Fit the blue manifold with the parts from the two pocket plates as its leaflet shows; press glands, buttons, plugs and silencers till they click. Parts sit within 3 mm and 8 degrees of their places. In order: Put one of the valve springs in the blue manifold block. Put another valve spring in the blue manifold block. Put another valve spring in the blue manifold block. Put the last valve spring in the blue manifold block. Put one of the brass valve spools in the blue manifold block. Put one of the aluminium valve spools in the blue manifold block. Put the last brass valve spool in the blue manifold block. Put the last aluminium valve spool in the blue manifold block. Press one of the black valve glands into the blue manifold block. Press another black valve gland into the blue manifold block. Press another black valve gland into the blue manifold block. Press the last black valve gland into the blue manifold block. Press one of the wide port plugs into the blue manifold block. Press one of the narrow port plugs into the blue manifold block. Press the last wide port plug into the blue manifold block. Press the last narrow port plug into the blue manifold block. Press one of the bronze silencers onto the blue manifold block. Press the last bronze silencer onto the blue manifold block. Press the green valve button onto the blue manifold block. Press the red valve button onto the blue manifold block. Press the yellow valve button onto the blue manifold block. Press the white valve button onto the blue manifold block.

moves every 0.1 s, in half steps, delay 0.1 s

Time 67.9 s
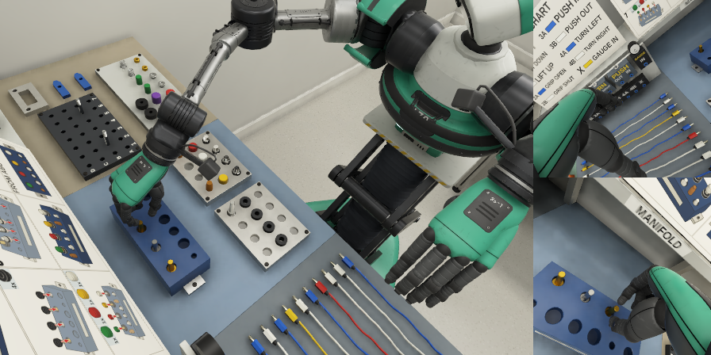C553 R462660336498600497426496433010t515529625i515564625m506544572r490541566l479539559e504614438 L566612300501600500574500568096t515512623i521394624m504394625r487393622l472396602e654604292

R597498540504500498500e496492554
R603498541e498496548
R603502541e500498543
R603506541503498496500e501500536
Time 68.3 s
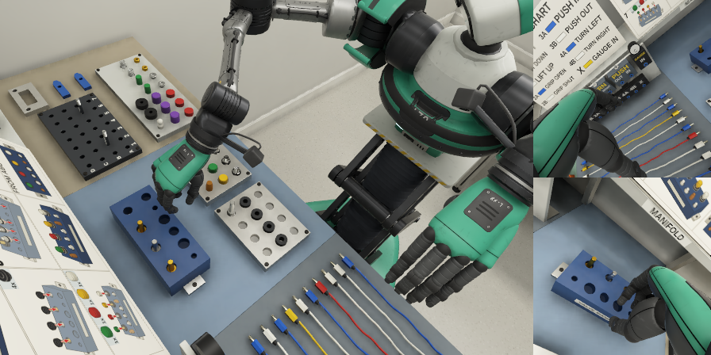C553 R482660344498600498426497433010t515529625i515564625m506544574r490541566l479539559e504613449 L566612300501600500574500568096t515512623i521394624m504394625r487393622l472396602e654605292

R594514537e502502526
R579528531504500498500
R551542521504500498500
R525548509
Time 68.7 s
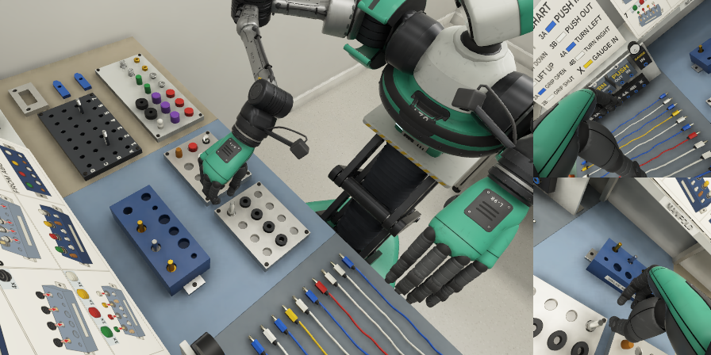C553 R499663351498600499426498433010t515529625i515564625m506544574r490541566l479539559e504615453 L566612300501600500574500568096t515512623i521394624m504394625r487393622l472396602e654604292

R505542502
R500528500
R500514500
hold
